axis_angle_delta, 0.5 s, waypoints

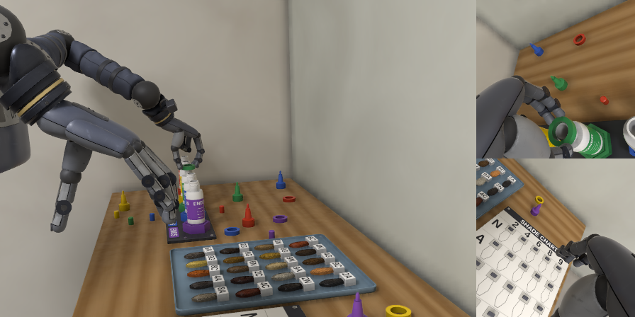R 406 -315 238, 0 0 -100, 96 30 0, 96, tips 15 -12 123, 21 106 124, 4 106 125, -13 107 122, -28 104 102. L 374 492 141, 0 0 -100, -79 -62 1, 31, tips 15 -22 124, 23 -68 125, 6 -67 125, -10 -43 56, -22 -42 51. Base. Camera 573 -849 395, -5 98 -18, 100 4 -5

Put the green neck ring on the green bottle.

left position: 0.0 0.0 -1.3; gripper: 1.6; thumb: 0.0 -1.0 -0.2; index: -0.1 0.4 -0.1; middle: 0.0 0.6 -0.2; ring: 0.0 0.0 0.0; little: 0.1 0.1 0.1
